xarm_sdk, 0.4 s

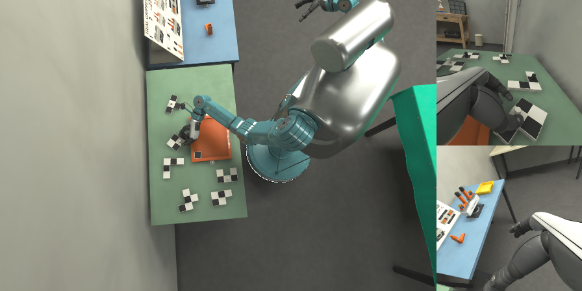R 319 -371 247, 51 63 -59, 54 -77 -35, 96, tips 15 -12 123, 21 106 124, 4 106 125. L 453 417 43, 42 60 -68, 82 -57 0, 19, tips 15 -23 124, 15 -71 125, 6 -44 74. Base. Camera 97 578 1399, 14 -17 -98, -82 -58 -1
right.set_servo_cartesian([318.9, -371.3, 246.7, -149.5, -46.4, 11.9])
right.set_gripper_position(850)
right.move_thumb(15.0, -12.0, 123.1)
right.move_index(21.2, 105.6, 124.3)
right.move_middle(4.0, 106.3, 125.3)
left.set_servo_cartesian([453.0, 416.7, 42.8, 179.9, -47.2, 55.2])
left.set_gripper_position(172)
left.move_thumb(14.8, -22.7, 124.0)
left.move_index(15.3, -70.6, 125.4)
left.move_middle(6.5, -43.8, 74.5)
base.move(0.0, 0.0, 0.0)

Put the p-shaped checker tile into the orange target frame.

right.set_servo_cartesian([319.0, -371.2, 246.7, -149.4, -46.4, 11.9])
left.set_servo_cartesian([457.5, 424.3, 27.9, 180.2, -46.8, 55.0])
left.set_gripper_position(83)
left.move_thumb(15.2, -28.9, 124.0)
left.move_index(15.4, -62.0, 125.4)
left.move_middle(6.4, -43.8, 74.6)
base.move(-0.2, 0.0, 0.0)
